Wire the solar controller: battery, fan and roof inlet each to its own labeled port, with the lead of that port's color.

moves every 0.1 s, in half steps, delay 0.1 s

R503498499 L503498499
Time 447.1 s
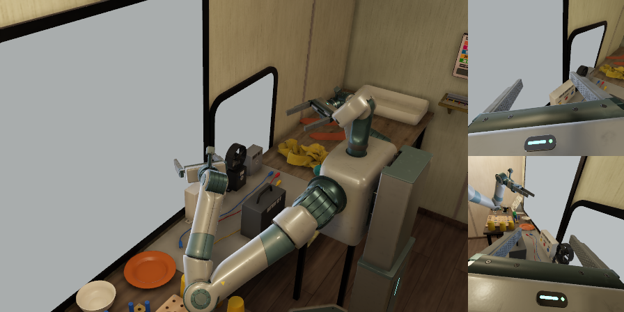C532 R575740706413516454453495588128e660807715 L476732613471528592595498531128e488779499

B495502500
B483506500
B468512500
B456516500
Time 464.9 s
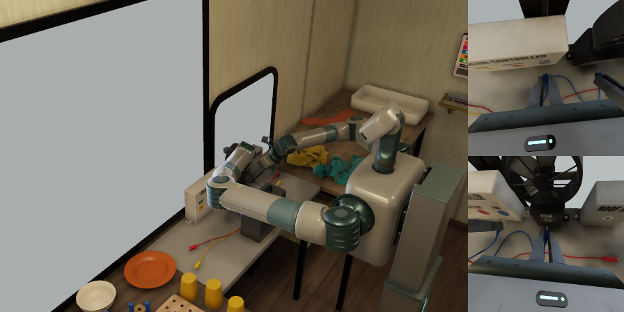C532 R530819706445582516555521581013e648757722 L507818678478595523555493583013e502744580

hold
R501496498
L499498497
R492498506 L490498503
R484498509 L484498509
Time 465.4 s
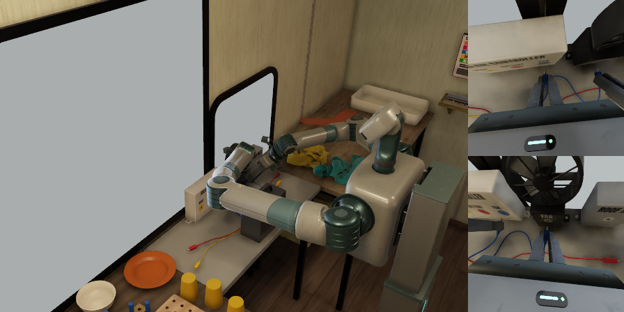C532 R530819706445582516555521581013e648757722 L507818678478595523556493583013e502744580

R481496512 L481496512
R483496511 L483498511
R487496508 L487496508
R487498506 L489496507
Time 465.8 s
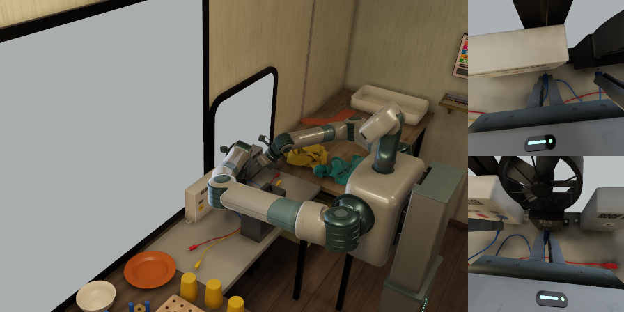C532 R527818709445582516555521581013e646757721 L504818681478595523556493583013e503744582

R487498506 L489496507
R484498509 L486498510
R476496515 L476498513
R470496519 L468498518
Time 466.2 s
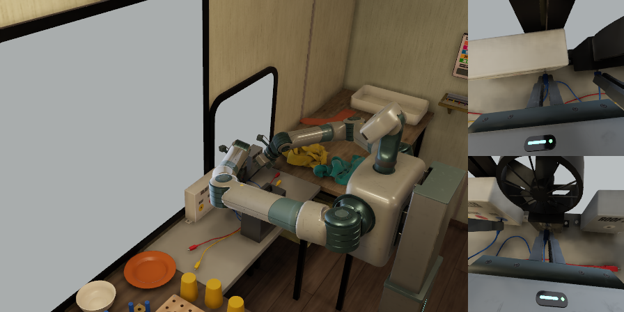C532 R526819709446583515555521581013e644757721 L503818681479595522556493583013e504745583

R472496520 L471496517
R474496519504502506500
hold
hold
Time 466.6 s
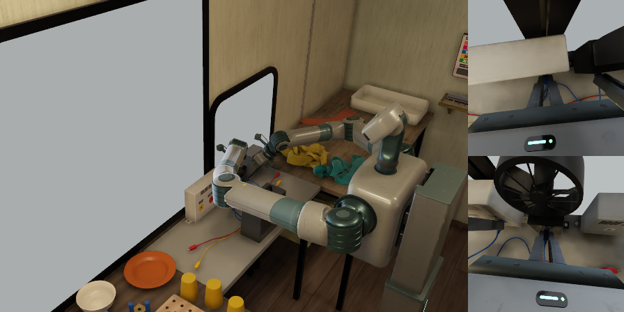C532 R525819710447584514555521581013e642757721 L501819682481596521556493583013e505745585

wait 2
R478496515 L476496513
hold
R489496507 L490496505
R503496499 L501496496
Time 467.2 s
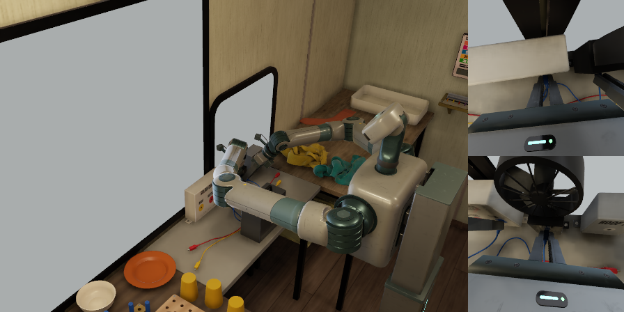C532 R525819710447584514555521581013e642757721 L501818682481596520556494583013e505745585

R506496496 L505496493
hold
hold
hold
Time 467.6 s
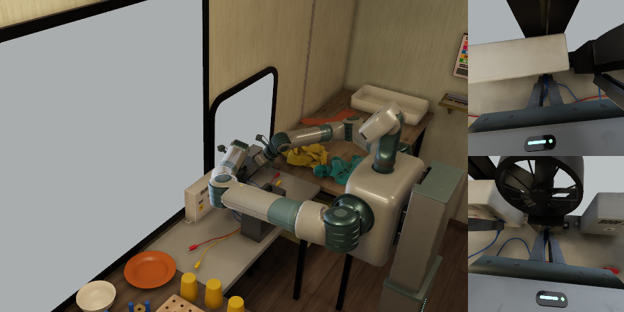C532 R525819710445582516555521581013e644757721 L501819682479595523556493583013e503745583

R503496497502500501519 L502496494499500502519
R503496497
hold
R501498498500500500500 L501496498
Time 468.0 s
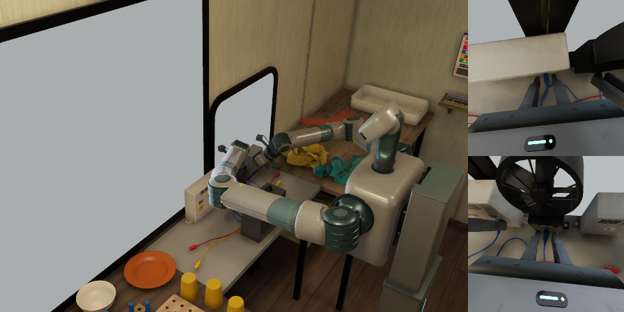C532 R525819710445582516555521581032e644757721 L502818682478595523556493583032e503745583

R503496499500502500500 L499496497500498500500
R510482497501514498500 L498482487502490501500e496486499
R522466499503530497500 L499470474501480503500
R530462504504540495500 L492466457502472505500
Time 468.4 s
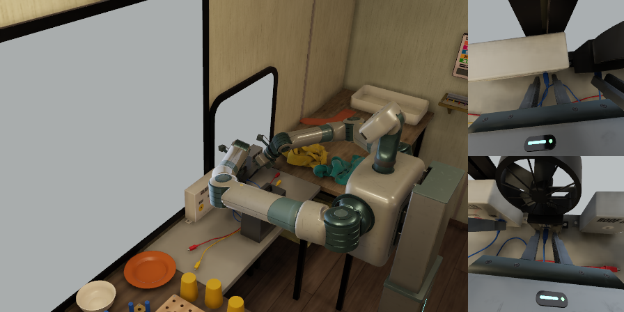C532 R526818710446582517557520580032e644757721 L502818682477595522555493583032e503744583

R536470513504546495500 L485474442501468504500
R539482522504546495500 L476486430501464504500
R541490527504546495500 L470494422500462506500
R545496529503546492500 L466500416500462506500
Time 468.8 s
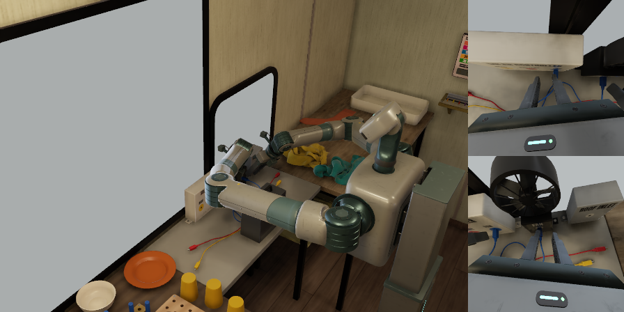C532 R532813712454583532575517563032e642756721 L500813673471594519539494592032e500741578

R546498531503546492500 L465500411498462506500
R548502532503546492500 L464500409498460506500
R548504532503546492500 L464498409498460506500
R549506530502546494500 L466498410497460508500
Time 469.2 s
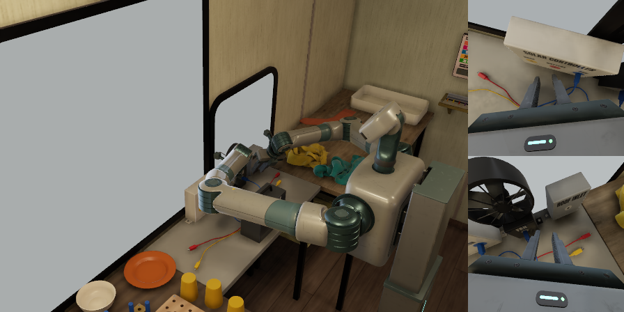C532 R539813718468584544590514540032e640757720 L494813658464593511517495598032e495741570

R547506529502546494500 L464496409497460508500e481494464
R547506529502546494500 L466498410497460508500
R547506529503546492500 L466498410495460507500
R547508529501546492500 L465504407495460507500
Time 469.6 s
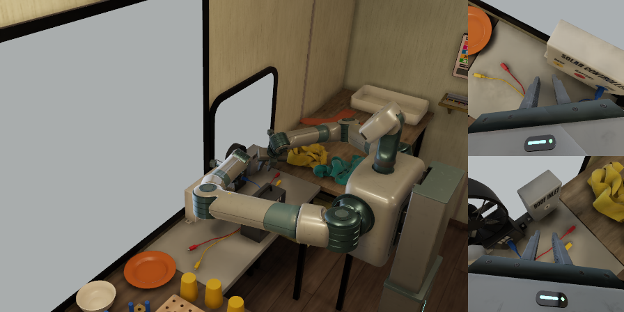C532 R547814724484584551598510514032e638758720 L488813643459591500493496600032e491740562

R547510529501546492500 L465508407495460507500
R545512529501546492500 L465514407495460507500
R543514528503546492500e478496496 L465520407495460507500
R541518527500546494500e475478500 L465528411494460506500
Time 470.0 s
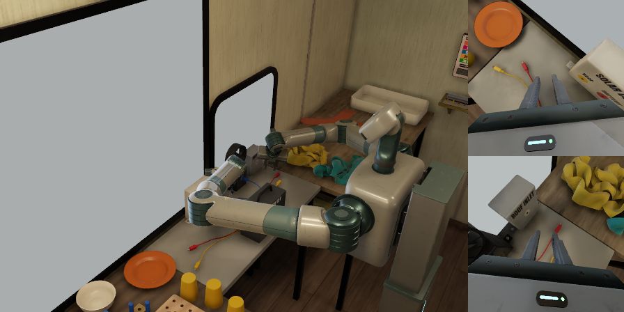C532 R555816730503585553599506486032e635760719 L482815627456589488469498595032e488742554

R538522524500546494500e474468501 L469534419494460504500
R531528520500544494500e466472499 L476538436494466504500
R523532512500540494500e462480495 L484538454495472502500
R513524507499528496500 L492526476497484503500
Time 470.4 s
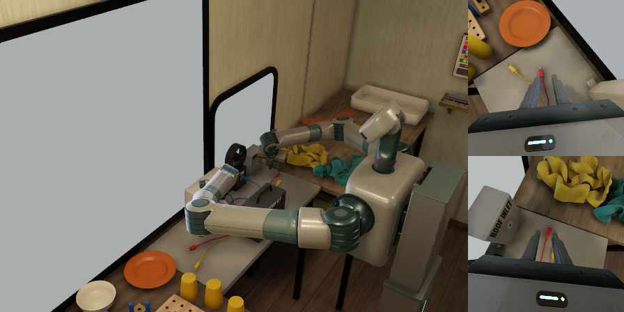C532 R562821734521584550591502460032e631756719 L477820613458587475448499585032e487746548

R508510503
L501502496
hold
L503498499500500500500
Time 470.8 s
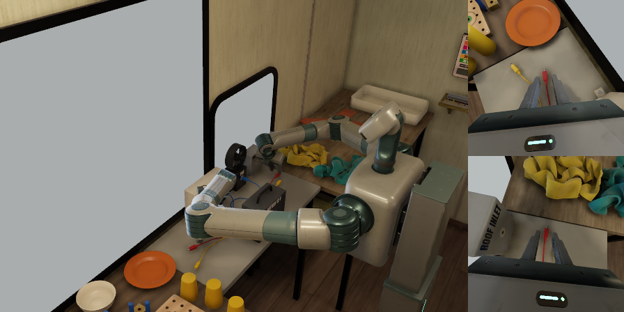C532 R563824736528584547586500449032e628754718 L475824610459586471442500581032e487748548

R500500500 L499500497
R507514509 L489514488
R515526518 L480526478500498500500
R515532518500498500500 L482534479
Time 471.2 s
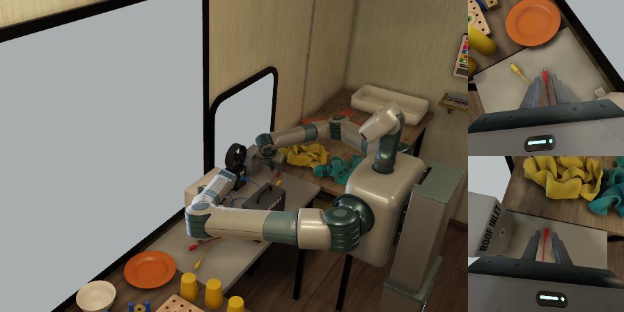C532 R564825736528584547586500449032e628755718 L475825610459586471442500581032e487748548

R509530510 L489532488
R504522501 L498524495
R503516499 L499518497
R501508498
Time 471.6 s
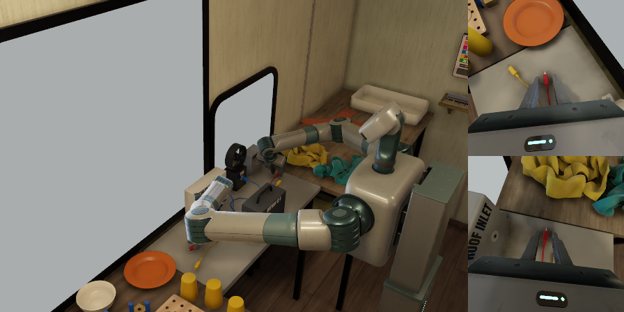C532 R565830739528584547586500449032e630757718 L473830607460586470441500581032e487751546

hold
hold
R501496498499500502468 L503498499500500500468
hold
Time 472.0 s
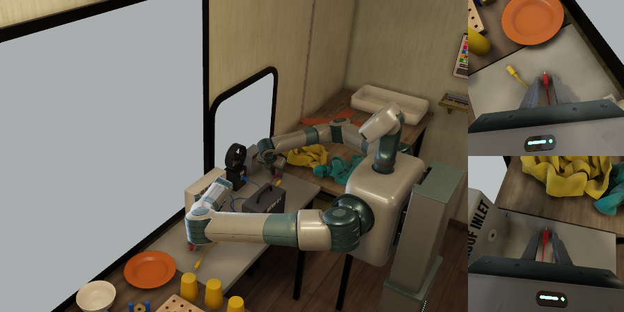C532 R565832739528584547586500450032e630758718 L473832607459586470441500581032e487752546

hold
R501498498
hold
hold
R495470483500488500500 L515470495502510501500
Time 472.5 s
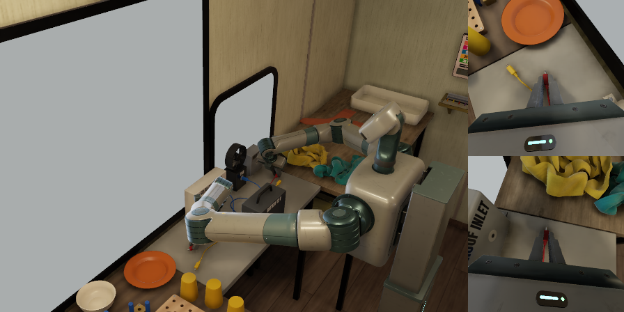C532 R565832739527584547586500450013e630758718 L473832607460586470441500581013e487752546

R489444466500474500500 L534442489502518501500
R479426440502460501500 L563422484503528499500e485442478
R472428416501456498500 L589424476501532498500e487424489
R459438399501454498500e472460501 L607434474499534497500e492410506
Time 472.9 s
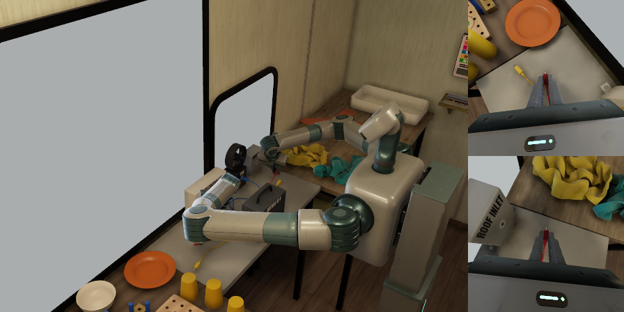C532 R563823732519584551593501464013e632754719 L479823606456587476451499587013e486747543

R451448392501454498500e455454497 L616446473499534497500e499420515
R443456391500454500500e444456491 L621456475497534497500e505422529
R439464391498454499500e438450489 L625464476499532496500e509442539
R432468400498452499500e434456483 L629468482499532496500e517444555
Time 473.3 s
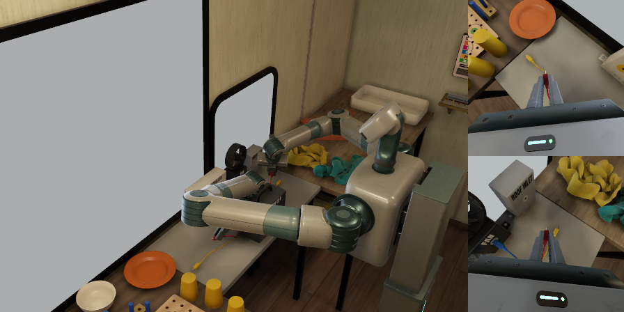C532 R555814714504583555600500492013e626747719 L499813602452587486470499595013e485733544

R427472406498452499500e433466479 L632476485499532496500e523452567
R419478412500452500500e435482475 L634484492498532495500e533468586
R411484416500454500500 L635492501498534495500e544468603
R404490417500454500500 L634502516498536495500e558474618
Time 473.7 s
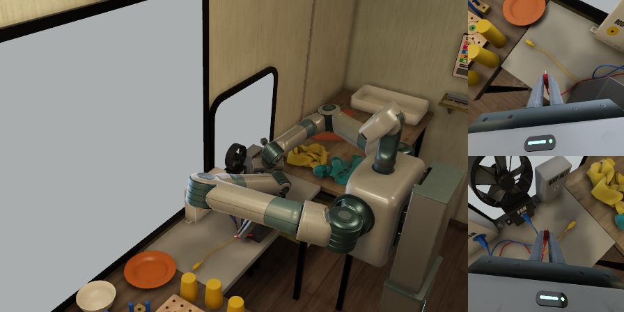C532 R542810697489584554598500521013e615741716 L522809601452588495489499599013e488724555

R400494418500452500500 L632508529499538497500e566486625
R395498419499452502500 L624512546498540499500
R391500419499452502500 L615514558500542500500
R391506419499452502500 L603516570502544501500
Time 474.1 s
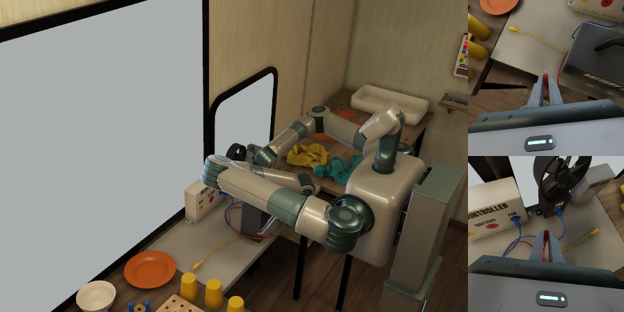C532 R524809683475584549588499547013e602740709 L544811607453588505512501599013e499721577

R392510422499452502500e444522459 L589518574502546501500
R397520425499452502500 L571520576503546503500
R407528433499454502500 L554522574503546503500
R427538449499458502500 L532524566503544503500
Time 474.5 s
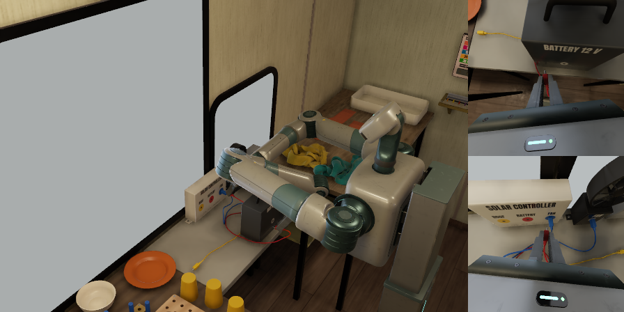C532 R506812669462584539571499570013e592742702 L558814620455587518539501592013e511724593

R448540467499464502500 L513526553501538503500
R472530482499476502500 L501518532502526501500
hold
hold
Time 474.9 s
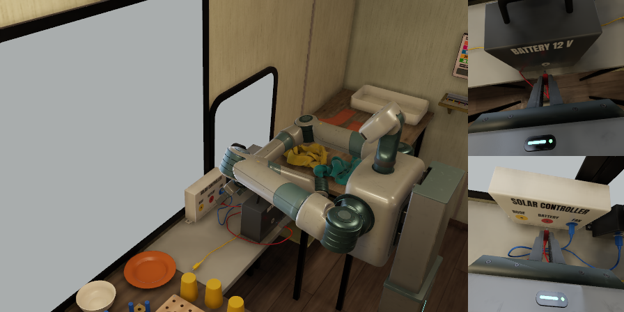C532 R497818664455584531556500583013e589745699 L561819629458587528557501582013e514725596

L501498498
hold
hold
hold
L501500498
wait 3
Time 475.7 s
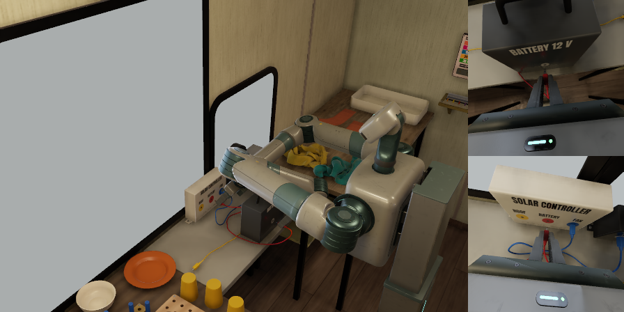C532 R497819664455584531556500583013e589746699 L561819629459587529557500582013e513725596

R492498506 L494498506
R483498511 L489498513
R479498512 L484498516
R481498510 L485498512
R487498508 L488498509
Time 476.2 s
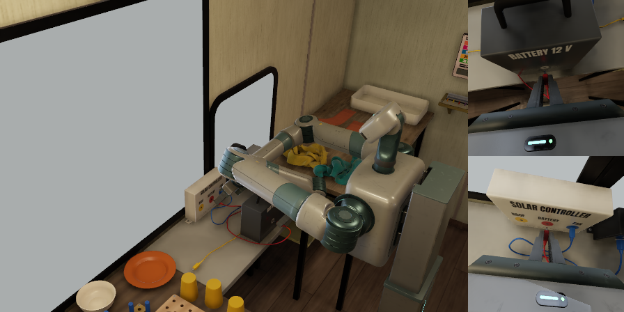C532 R495819665455584531556500583013e589746698 L559819631459587529557500582013e513724595

R489496507 L489498507
R487496506 L489498507
R484496509 L484498509
R476498515 L481498510
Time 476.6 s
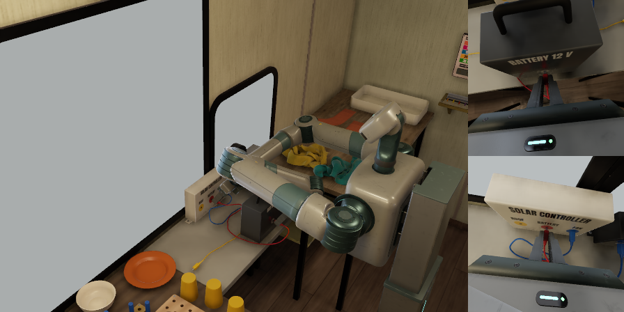C532 R493819667455584530556500583013e588746698 L557819633459587528558500582013e511724593

R470496519 L480498514
R472496520
hold
L483500511
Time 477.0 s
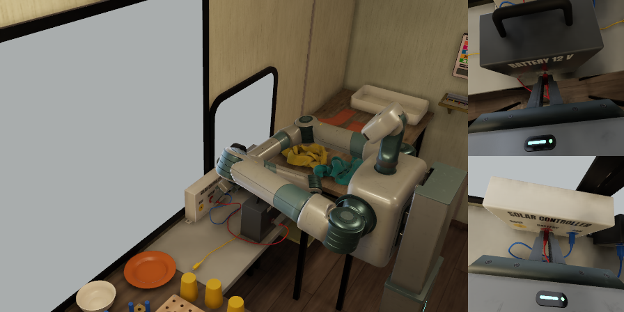C532 R491819668457585530556500583013e587745697 L557819633461588527558500582013e510723592

hold
hold
L481500512
L478500515
hold
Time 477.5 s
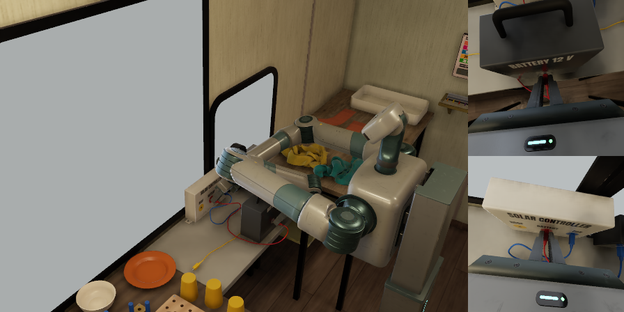C532 R491819668457585530556500583013e587745697 L556819633461588527558500582013e510723591

hold
hold
hold
R476498515 L481500512
hold
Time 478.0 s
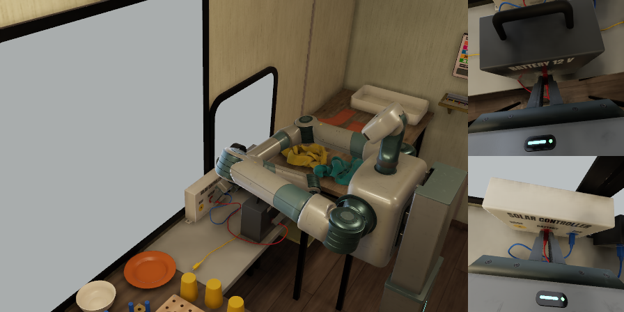C532 R491819668457585530556499583013e587745697 L556819634461588527558500582013e509723591

R489498507 L492500506
R501498498 L503500497
R504498495 L504500495
hold
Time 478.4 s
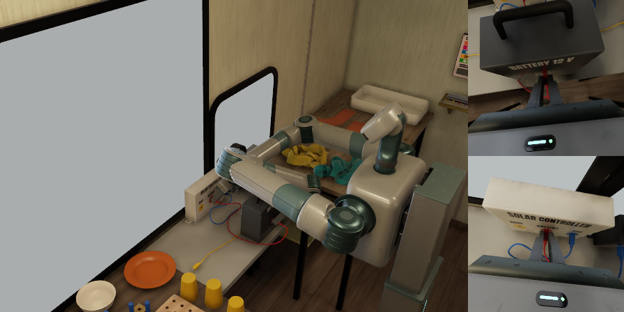C532 R491819668456584530556500583013e587746697 L556819634460587528557500582013e510723592

hold
hold
R501496496500500500519 L503498497500500500519
hold
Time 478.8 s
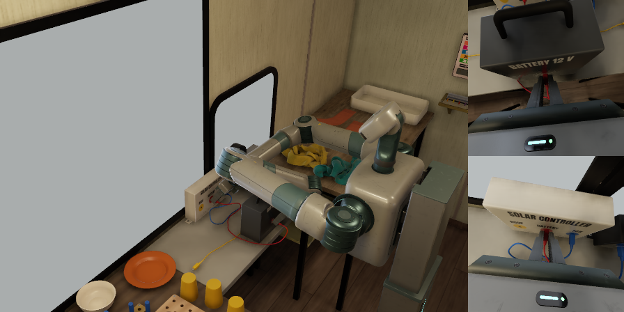C532 R491819668455584531556500583013e587746698 L556819634459587529558500582015e511724593

L503498497
hold
R504496499500502500500 L501496496500498500500
R514484503500508500500 L504482482500488500500
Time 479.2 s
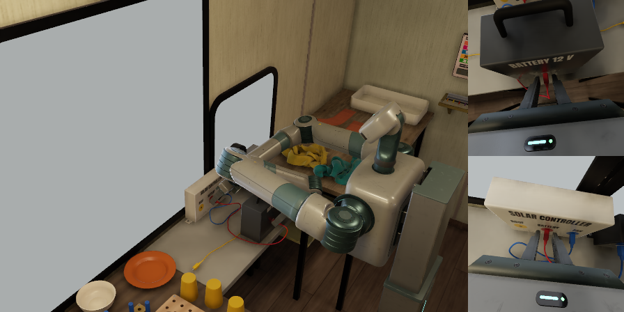C532 R491819667455584531556500583032e588746697 L556819633459587529558500582032e511724593

R527468507500518500500 L506468464500478500500
R544462520500528500500 L502464439502466501500
R560464534498536499500 L494474421500458500500
R570476548499540497500 L481486410500454500500
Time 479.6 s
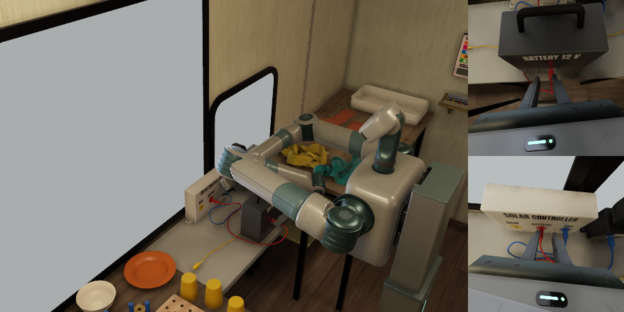C532 R496814670459584535565500576032e589744699 L557814627456587523545499589032e512722593

R575482558499542497500 L469494408499454502500e483498481
R575488563499542497500 L457498411499454502500e479476476
R577492563499542497500 L446496417499454502500e467474461
R578494561501542498500 L435494426498452499500e453480441
